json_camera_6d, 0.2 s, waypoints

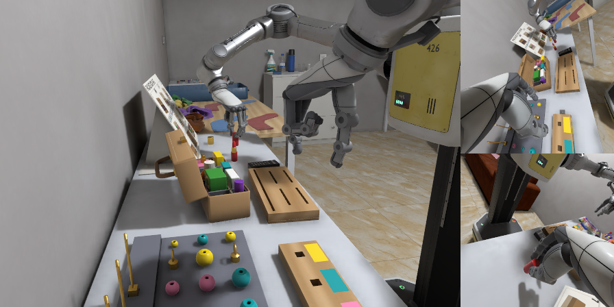R 17 -70 1095, 4 95 31, 63 22 -75, 13, tips 16 35 134, 25 64 135, 7 65 135, -11 47 60. L 130 -4 489, 3 95 31, 62 22 -75, 38, tips 13 -14 134, 16 -88 136, 7 -47 80, -11 -44 71. Base. Camera 354, -3 -95 -31
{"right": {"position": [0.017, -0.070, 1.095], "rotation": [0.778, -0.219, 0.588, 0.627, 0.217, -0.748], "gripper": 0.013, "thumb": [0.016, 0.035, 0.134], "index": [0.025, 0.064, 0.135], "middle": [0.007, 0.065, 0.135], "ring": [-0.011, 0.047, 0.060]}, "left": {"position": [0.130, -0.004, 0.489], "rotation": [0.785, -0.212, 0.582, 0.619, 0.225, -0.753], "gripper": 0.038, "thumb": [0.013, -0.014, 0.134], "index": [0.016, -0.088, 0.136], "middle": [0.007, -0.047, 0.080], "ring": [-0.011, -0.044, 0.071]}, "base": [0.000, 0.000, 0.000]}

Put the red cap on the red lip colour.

{"right": {"position": [0.015, -0.096, 1.072], "rotation": [0.750, -0.230, 0.620, 0.660, 0.207, -0.722], "gripper": 0.000, "thumb": [0.016, 0.045, 0.132], "index": [0.024, 0.059, 0.133], "middle": [0.007, 0.059, 0.133], "ring": [-0.011, 0.046, 0.061]}, "left": {"position": [0.130, -0.004, 0.488], "rotation": [0.785, -0.211, 0.582, 0.619, 0.225, -0.753], "gripper": 0.037, "thumb": [0.012, -0.013, 0.134], "index": [0.016, -0.088, 0.135], "middle": [0.007, -0.047, 0.080], "ring": [-0.011, -0.044, 0.071]}, "base": [0.000, 0.000, 0.000]}
